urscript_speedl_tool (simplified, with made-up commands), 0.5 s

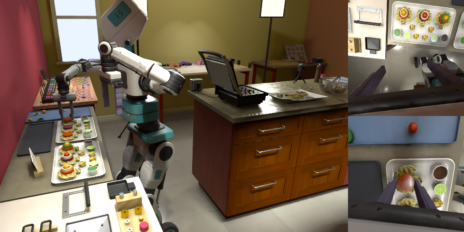R -680 602 1611, 0 100 0, 98 0 19, 51. L -269 371 1122, 0 100 0, -57 0 82, 128. Base. Camera 648, 0 34 94, 100 0 0

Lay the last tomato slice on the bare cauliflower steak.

right: speedl(in_tool([0.000, 0.000, 0.011, 0.00, 0.00, 0.00]), a=5)
right: rq_move(120)
left: speedl(in_tool([0.000, 0.000, 0.000, 0.00, 0.00, 0.00]), a=5)
left: rq_move(0)
set_base([0.000, 0.000, 0.000])
